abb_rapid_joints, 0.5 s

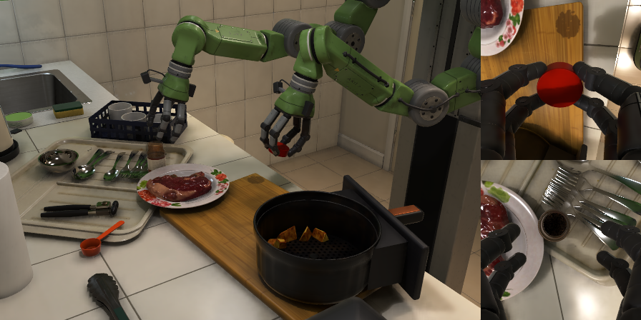R joints 3 30 57 18 147 101 -115, 728 -242 128, 35 -6 -93, -16 -99 0, 82, tips 18 -49 146, 18 49 147, -18 49 147, -18 -49 147. L joints -22 -7 65 67 129 137 150, 537 14 129, 29 -12 -95, -96 -1 -29, 25, tips 20 19 146, 18 -22 146, -18 -22 146, -18 20 146. Torso joints 759. Camera 1182 883 622, -47 -77 -44, -85 53 -1
T_ROB_R: MoveAbsJ [3.0,29.7,56.6,18.1,146.5,100.6,-114.8], vmax, fine, tool0;
T_ROB_R: g_MoveTo 82.2;
T_ROB_R: Set_thumb [18.4,-49.2,146.4];
T_ROB_R: Set_index [18.4,49.0,146.7];
T_ROB_R: Set_middle [-18.4,49.0,146.7];
T_ROB_R: Set_ring [-18.4,-49.0,146.7];
T_ROB_L: MoveAbsJ [-21.9,-6.9,65.3,67.2,128.6,136.8,150.0], vmax, fine, tool0;
T_ROB_L: g_MoveTo 24.9;
T_ROB_L: Set_thumb [19.7,19.0,145.6];
T_ROB_L: Set_index [18.4,-21.9,145.7];
T_ROB_L: Set_middle [-18.4,-21.7,145.8];
T_ROB_L: Set_ring [-18.4,20.1,145.6];
Set_torso [759.0];

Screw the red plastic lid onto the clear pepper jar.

T_ROB_R: MoveAbsJ [2.0,31.1,54.1,18.5,147.1,99.5,-114.6], vmax, fine, tool0;
T_ROB_R: g_MoveTo 82.4;
T_ROB_R: Set_index [18.4,49.3,146.7];
T_ROB_R: Set_middle [-18.4,49.3,146.7];
T_ROB_R: Set_ring [-18.4,-49.4,146.7];
T_ROB_L: MoveAbsJ [-22.0,-7.1,66.3,66.4,128.3,136.9,149.9], vmax, fine, tool0;
T_ROB_L: g_MoveTo 9.9;
T_ROB_L: Set_thumb [17.7,-7.0,133.6];
T_ROB_L: Set_index [19.4,16.1,125.8];
T_ROB_L: Set_middle [-17.4,16.3,125.8];
T_ROB_L: Set_ring [-17.4,-16.0,125.6];
Set_torso [757.2];
